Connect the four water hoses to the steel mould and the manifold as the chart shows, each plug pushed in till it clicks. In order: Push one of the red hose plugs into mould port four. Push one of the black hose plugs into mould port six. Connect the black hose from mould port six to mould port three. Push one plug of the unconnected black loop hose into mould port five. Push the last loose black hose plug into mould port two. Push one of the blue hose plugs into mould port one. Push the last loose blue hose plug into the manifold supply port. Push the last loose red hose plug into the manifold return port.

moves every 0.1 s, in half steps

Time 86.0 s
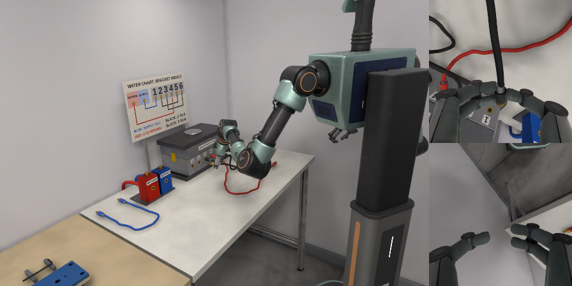C521 R659646612490593536407503464030t500476629i512523630m488523631e697625526 L496657579474592530468521408011t500515629i512488630m488486630e533616486

L478532569489552512500
L466534569490544511500
L456530569493536507500
L457522552496522505500
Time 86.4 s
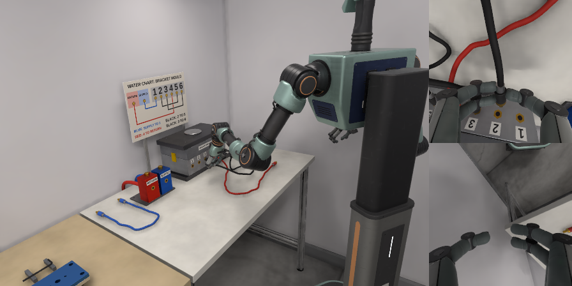C521 R659646612489593536407503464030t500476629i512523630m488523631e697625526 L489665594479593531438512422011t500515629i512488630m488486630e535617504

L467510531499508503500
L480502513
L493498504
L499496498
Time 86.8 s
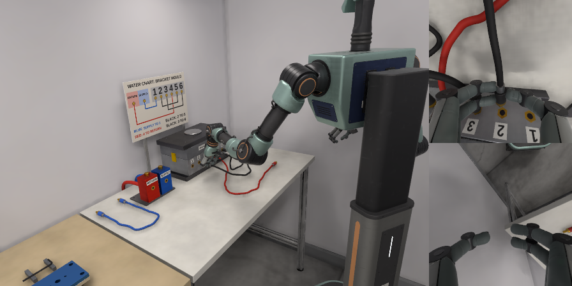C521 R659646612489593536407503464030t500476629i512523630m488523631e698625526 L485667599479593531436511424011t500515629i512488630m488486630e534615510

hold
hold
hold
L487498506501502502500
